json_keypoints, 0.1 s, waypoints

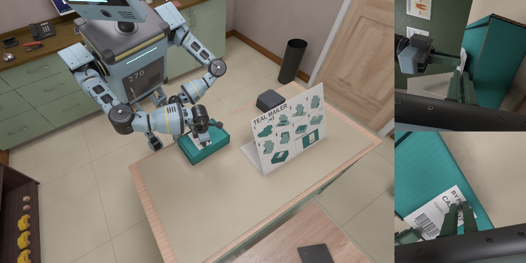R 557 -11 96, 1 0 -100, 88 -47 1, 11. L 456 9 98, 97 -22 -14, -14 2 -99, 4. Base. Camera 995 -343 917, -50 35 -79, 67 74 -10
{"right": {"points": [556.1, -11.0, 215.6, 543.4, -3.6, 95.4, 571.0, -18.1, 95.7]}, "left": {"points": [340.4, 35.2, 114.5, 454.7, 9.2, 86.2, 458.0, 8.7, 109.9]}, "base": [0.0, 0.0, 0.000]}

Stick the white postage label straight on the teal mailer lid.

{"right": {"points": [553.9, -10.5, 206.7, 541.0, -2.7, 86.8, 565.9, -15.8, 86.6]}, "left": {"points": [340.6, 35.3, 116.6, 454.3, 9.4, 83.9, 458.8, 8.6, 116.5]}, "base": [0.1, -0.3, 0.001]}
